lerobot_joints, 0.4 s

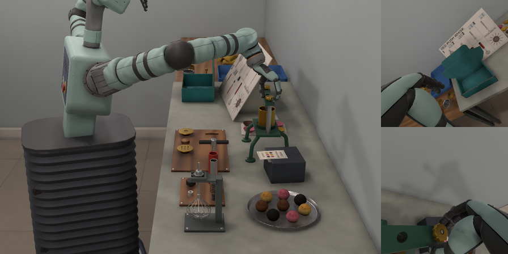R joints 116 75 -99 84 -137 106 -122, 598 -397 219, 0 1 -100, 50 -87 -1, 35, tips 12 16 104, 18 63 105, 3 63 106. L joints -29 99 98 112 160 -136 83, 294 398 390, 0 0 -100, -100 0 0, 81, tips 13 10 103, 18 -89 104, 3 -90 105. Torso joints 209. Base. Camera -130 -1968 827, 25 89 -39, 96 -28 -1
{"right_j1.pos": 115.8, "right_j2.pos": 74.6, "right_j3.pos": -99.5, "right_j4.pos": 83.7, "right_j5.pos": -136.9, "right_j6.pos": 105.5, "right_j7.pos": -122.4, "right_grip.pos": 43, "right_thumb_x.pos": 12.1, "right_thumb_y.pos": 15.8, "right_thumb_z.pos": 104.2, "right_index_x.pos": 17.8, "right_index_y.pos": 62.8, "right_index_z.pos": 105.0, "right_middle_x.pos": 2.8, "right_middle_y.pos": 63.1, "right_middle_z.pos": 105.7, "left_j1.pos": -28.6, "left_j2.pos": 99.3, "left_j3.pos": 98.1, "left_j4.pos": 112.3, "left_j5.pos": 159.8, "left_j6.pos": -136.3, "left_j7.pos": 83.3, "left_grip.pos": 100, "left_thumb_x.pos": 12.7, "left_thumb_y.pos": 10.3, "left_thumb_z.pos": 103.3, "left_index_x.pos": 17.8, "left_index_y.pos": -89.0, "left_index_z.pos": 104.3, "left_middle_x.pos": 3.4, "left_middle_y.pos": -89.5, "left_middle_z.pos": 105.3, "t1.pos": 208.6, "forward.pos": 0.0, "left.pos": 0.0, "turn_left.pos": 0.0}

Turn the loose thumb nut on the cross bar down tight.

{"right_j1.pos": 115.8, "right_j2.pos": 74.6, "right_j3.pos": -99.5, "right_j4.pos": 83.7, "right_j5.pos": -136.9, "right_j6.pos": 105.7, "right_j7.pos": -122.3, "right_grip.pos": 27, "right_thumb_x.pos": 13.5, "right_thumb_y.pos": 25.9, "right_thumb_z.pos": 102.8, "right_index_x.pos": 17.8, "right_index_y.pos": 56.3, "right_index_z.pos": 105.0, "right_middle_x.pos": 3.2, "right_middle_y.pos": 58.2, "right_middle_z.pos": 104.0, "left_j1.pos": -28.6, "left_j2.pos": 99.3, "left_j3.pos": 98.2, "left_j4.pos": 112.3, "left_j5.pos": 159.9, "left_j6.pos": -136.4, "left_j7.pos": 83.4, "left_grip.pos": 100, "left_thumb_x.pos": 12.7, "left_thumb_y.pos": 10.3, "left_thumb_z.pos": 103.3, "left_index_x.pos": 17.8, "left_index_y.pos": -89.0, "left_index_z.pos": 104.3, "left_middle_x.pos": 3.4, "left_middle_y.pos": -89.5, "left_middle_z.pos": 105.3, "t1.pos": 208.6, "forward.pos": -0.3, "left.pos": -0.1, "turn_left.pos": 0.0}
